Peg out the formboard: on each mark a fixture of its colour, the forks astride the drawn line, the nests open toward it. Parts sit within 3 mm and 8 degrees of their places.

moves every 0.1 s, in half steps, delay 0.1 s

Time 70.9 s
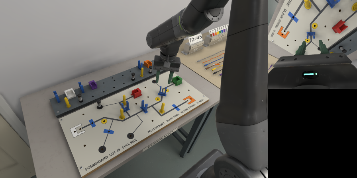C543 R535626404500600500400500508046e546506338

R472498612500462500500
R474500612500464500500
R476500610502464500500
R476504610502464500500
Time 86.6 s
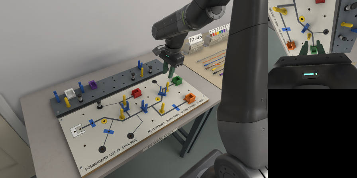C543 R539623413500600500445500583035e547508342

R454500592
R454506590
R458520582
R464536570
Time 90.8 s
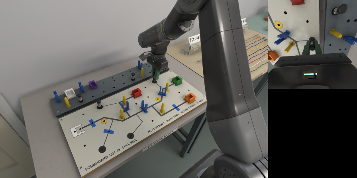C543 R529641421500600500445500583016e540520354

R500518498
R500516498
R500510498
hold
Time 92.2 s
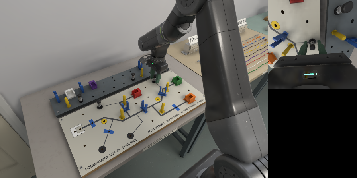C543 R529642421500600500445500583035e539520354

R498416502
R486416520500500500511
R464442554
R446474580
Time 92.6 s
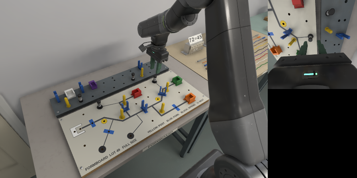C543 R526627427500600500445500583042e540517351

R440494588
R442502584
R448510578
R458518560
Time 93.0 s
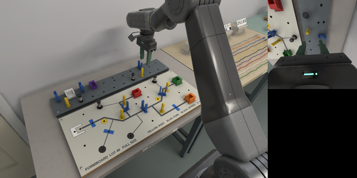C543 R514627445500600500445500583046e533531363

R474524536
R490518514
hold
R500500498
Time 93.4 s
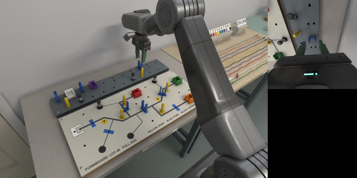C543 R510631450500600500445500583046e531538367

R500498498
hold
R500514498
R500540498
R502554498
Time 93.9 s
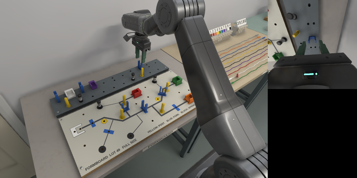C543 R510633450500600500445500583046e530539368

R502544500
R500524500
R500508498
hold
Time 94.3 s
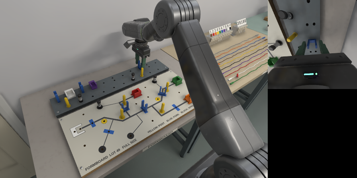C543 R510642451500600500445500583046e529542369

hold
R500498498500500500460
R500498498500500500460
R500498498500500500460
hold
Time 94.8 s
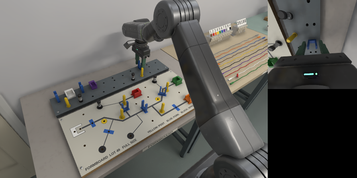C543 R510642451500600500445500583031e529542369

R500498498502500500490
R500498498502500500490
R500488498500500500490
R500470498
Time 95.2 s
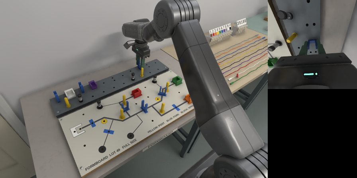C543 R510641451500600500445500583031e529542369

R504442490
R512418478
R524416456
R536432432
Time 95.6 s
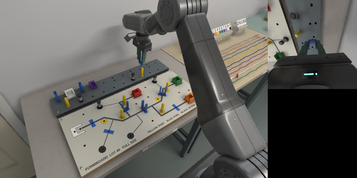C543 R513627446500600501445499583031e533531362

R544454416
R548472408
R550486404
R552494404
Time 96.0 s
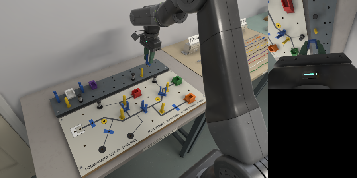C543 R523620427500600501444499583031e540515348

R552498404
R552498404
R552498402
R552500402
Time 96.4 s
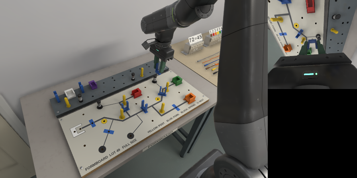C543 R534620407500600501445499583031e547504334

R552504404
R550508406
R550518408
R548532410
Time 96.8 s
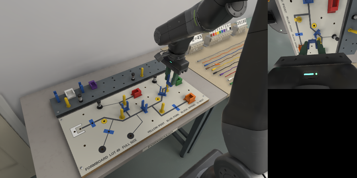C543 R545622387500600501444499583031e553497322

R538546426
R526558452
R514554474
R506540490
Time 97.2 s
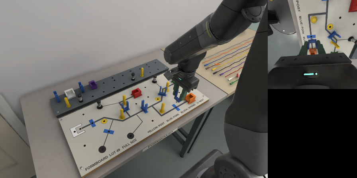C543 R551633376500600500445500583031e553498324

R500520496
R500508498
hold
hold
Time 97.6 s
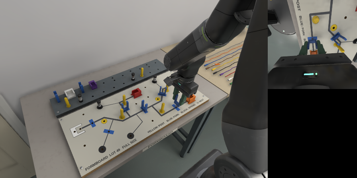C543 R551636375500600500445500583031e552499326

hold
R498504500
R498510500
R500516498
R500520498
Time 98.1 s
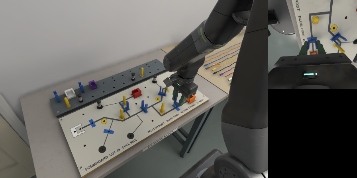C543 R551638375500600500444500583031e551500328

R500520498
R500516498
R500510498
hold
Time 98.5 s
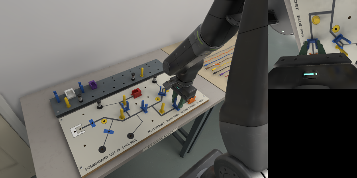C543 R551642375500600500445500583031e550502331

hold
R500502498500500500515
hold
hold
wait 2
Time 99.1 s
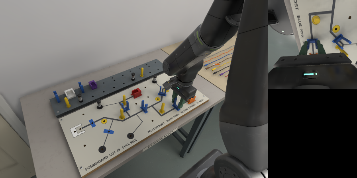C543 R551642375500600500445500583046e550502331

hold
R500488498
R500468498
R500442502
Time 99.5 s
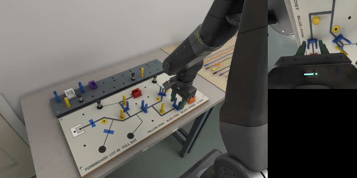C543 R551639375500600500445500583046e551500329

R496416506
R482416526500500500484
R462442556
R446470580
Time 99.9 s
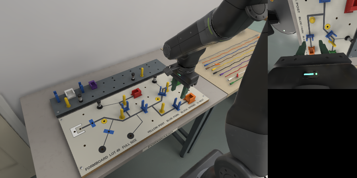C543 R547624381500600501444500583033e554496320

R440486590
R440492590
R442496588
R442498588
